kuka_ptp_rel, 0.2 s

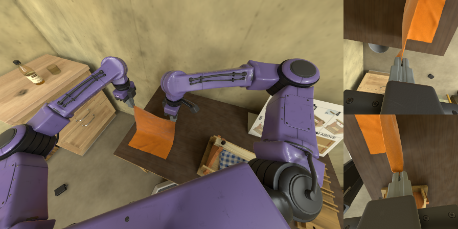R joints 111 45 76 122 -46 -100 54, 403 -121 253, 0 0 -100, 77 -63 0, 2. L joints 85 21 103 79 -52 -125 -28, 553 64 250, -1 0 -100, -78 63 1, 2. Torso joints 824. Base. Head -17 55. Camera 119 -22 709, 55 -17 -82, -30 -95 0

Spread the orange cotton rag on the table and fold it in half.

R: PTP_REL {A1 -3.04, A2 1.17, A3 -1.40, A4 -2.69, A5 -4.16, A6 1.97, A7 -4.43}
R: GRIP(3.4)
L: PTP_REL {A1 -1.78, A2 -4.98, A3 -0.26, A4 -7.77, A5 -4.73, A6 3.27, A7 -4.91}
L: GRIP(0.0)
